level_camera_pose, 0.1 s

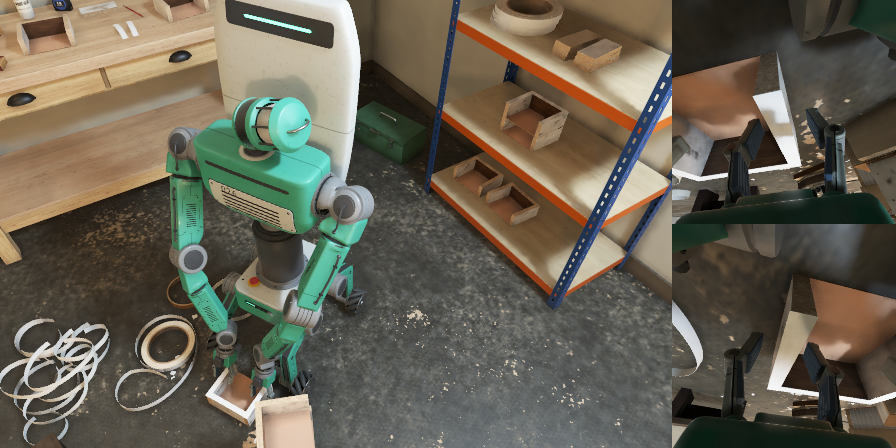R -448 1776 907, -17 94 -31, 88 0 -48, 52. L -297 1777 827, -17 93 -31, 88 0 -48, 54. Base. Camera 1832, -1 72 69, 100 1 0
R388944477483594469588500452052 L426944457483593469588500452054 B500500500

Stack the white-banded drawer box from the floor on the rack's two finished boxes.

R388947476483594469588500452052 L425947456483593469588500452051
